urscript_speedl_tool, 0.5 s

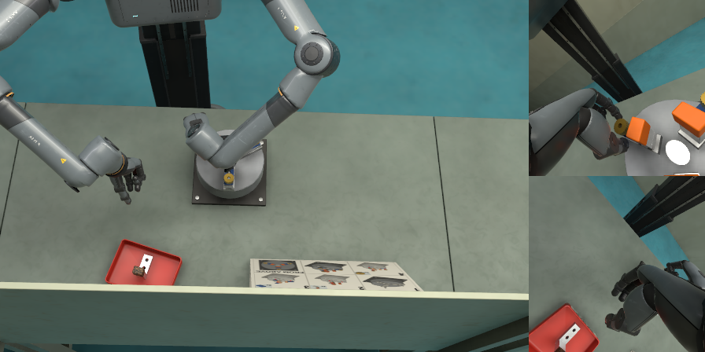R -281 1434 564, 16 85 -50, 14 48 87, 33, tips 16 22 123, 26 72 125, 6 72 124, -13 41 66. L -103 1492 757, 1 100 0, 32 0 -95, 19, tips 17 -22 123, 26 -70 125, 6 -44 75, -13 -40 66. Camera 1641, 4 92 40, 100 -5 0

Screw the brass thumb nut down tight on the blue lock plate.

speedl(in_tool([0.000, 0.000, 0.000, 0.00, 0.00, 0.00]), a=5) # right
rq_move(167) # right
set_thumb([0.000, 0.000, 0.000]) # right
set_index([0.000, 0.000, 0.000]) # right
set_middle([0.000, 0.000, 0.000]) # right
set_ring([0.000, 0.000, 0.000]) # right
speedl(in_tool([-0.002, 0.000, 0.000, 0.00, 0.00, 0.03]), a=5) # left
rq_move(229) # left
set_thumb([0.001, -0.014, 0.000]) # left
set_index([0.000, 0.008, 0.000]) # left
set_middle([0.000, 0.000, 0.000]) # left
set_ring([0.000, 0.000, 0.000]) # left
